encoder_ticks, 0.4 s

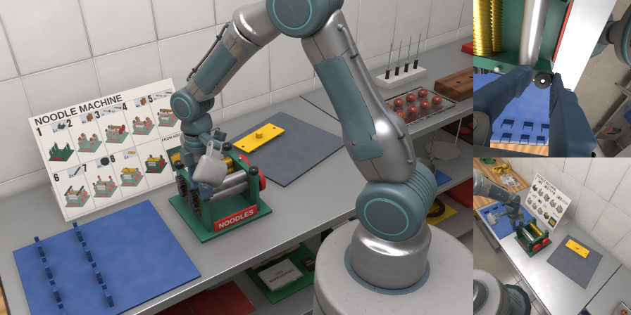R joints -15 24 116 4 44 -65, 468 127 144, -8 3 -100, -97 22 8, 34. Torso joints 233. Base. Camera -326 705 928, 62 -54 -57, -68 -73 -5
1881,2317,3372,2094,2548,1304,34,233,0,0,2048

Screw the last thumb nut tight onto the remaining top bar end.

1871,2320,3367,2018,2556,786,34,233,0,0,2048
